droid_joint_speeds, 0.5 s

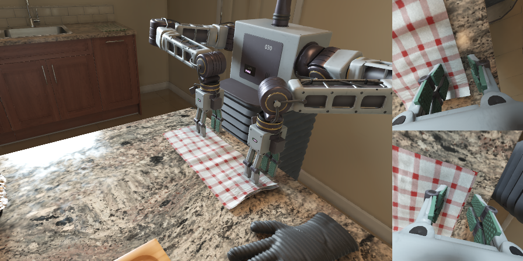R joints 97 13 -93 103 98 -86 2, 418 98 20, -3 0 -100, -100 3 3, 53. L joints -35 100 36 125 97 -86 127, 431 369 20, -2 0 -100, -100 6 2, 52. Torso joints 257. Camera 910 748 493, -48 -71 -51, -84 54 3

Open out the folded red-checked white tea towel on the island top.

[0.00, 0.00, 0.00, 0.01, -0.01, 0.00, 0.01, 1.00, 0.00, 0.01, 0.00, 0.00, 0.01, 0.00, 0.01, 1.00, 0.000]
